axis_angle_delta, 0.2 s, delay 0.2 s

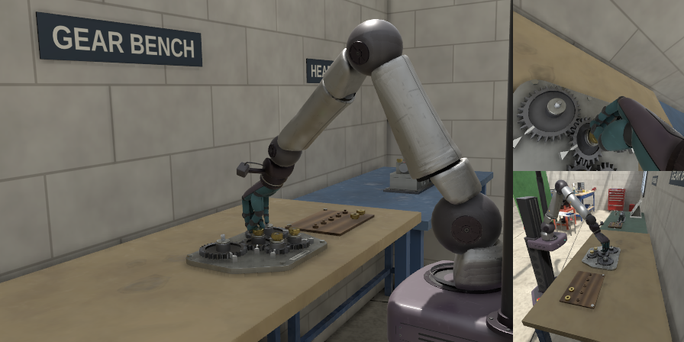R 597 -73 913, 1 0 -100, 95 -32 1, 0, tips 28 53 116, 21 58 125, 4 61 126, -12 56 121, -28 58 109. Base. Camera -191 924 1241, 61 -78 -14, -79 -61 -3

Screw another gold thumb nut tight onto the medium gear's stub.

position: -0.4 0.2 2.0; rotation: 0.03 1.00 0.09 0.4; gripper: 2.6; thumb: -1.8 -3.2 0.9; index: 0.0 0.4 0.0; middle: 0.0 0.2 -0.1; ring: 0.0 0.7 0.0; little: 0.0 0.6 0.0
base: 0.0 0.0 0.0
